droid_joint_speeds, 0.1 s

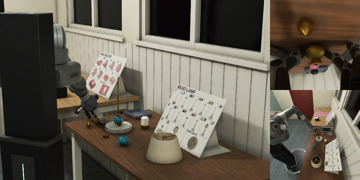R joints -42 81 -27 88 45 -4 -54, 695 117 29, 49 -23 -84, 59 80 12, 53, tips 0 -39 176, 30 95 176, 0 37 178, -30 96 176. Torso joints 905. Base. Camera -1378 -1000 749, 90 38 -23, 39 -92 0

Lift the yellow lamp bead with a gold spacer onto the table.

[0.00, 0.00, 0.00, 0.00, 0.00, 0.00, 0.00, 0.55, 0.000, -0.012, 0.000, 0.000, 0.080, -0.044, 0.000, 0.000, 0.000, 0.000, 0.030, -0.014, 0.000, 0.000, 0.000, 0.00]
